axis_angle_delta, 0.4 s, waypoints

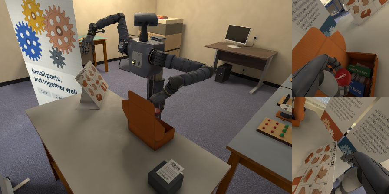R 359 -330 1167, 11 8 -99, 81 56 14, 96, tips 15 -12 123, 21 106 124, 4 106 126, -12 107 121, -28 101 104. L 360 464 986, 0 -1 -100, -73 68 0, 47, tips 15 -14 124, 21 -76 125, 4 -76 125, -13 -69 122, -27 -71 109. Base. Camera 998 1051 1559, -60 -63 -49, -74 67 3

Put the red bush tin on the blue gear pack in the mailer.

right thumb: 0.0 0.0 0.0; index: 0.0 -0.1 0.1; middle: 0.0 -0.1 0.0; ring: 0.0 -0.1 0.0; little: -0.1 0.3 -0.1
left position: 1.0 2.5 -8.3; rotation: 0.33 0.03 -0.94 1.3; gripper: 3.2; thumb: 0.1 -2.0 -0.3; index: -0.1 1.4 -0.3; middle: 0.0 0.6 -0.2; ring: 0.0 0.0 0.0; little: 0.0 0.0 0.0
base: 0.0 0.0 0.0
